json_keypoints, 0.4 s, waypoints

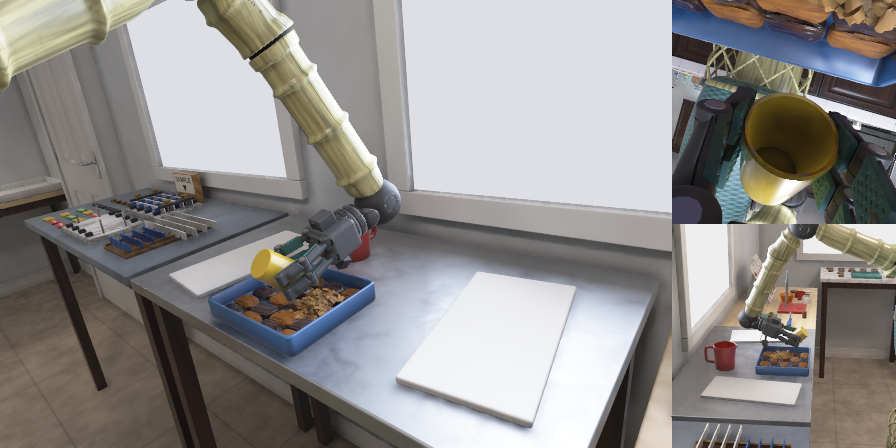R 565 -188 101, -94 18 -30, -19 -98 -1, 53. Base. Camera 193 -710 391, 67 68 -32, 68 -73 -12
{"arm": {"points": [677.1, -209.8, 136.2, 571.6, -151.8, 100.8, 557.6, -223.9, 100.4]}, "base": [0.0, 0.0, 0.000]}

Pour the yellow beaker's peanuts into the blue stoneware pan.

{"arm": {"points": [676.7, -210.0, 136.3, 570.3, -154.3, 102.1, 557.3, -221.7, 101.9]}, "base": [0.1, 0.0, 0.000]}
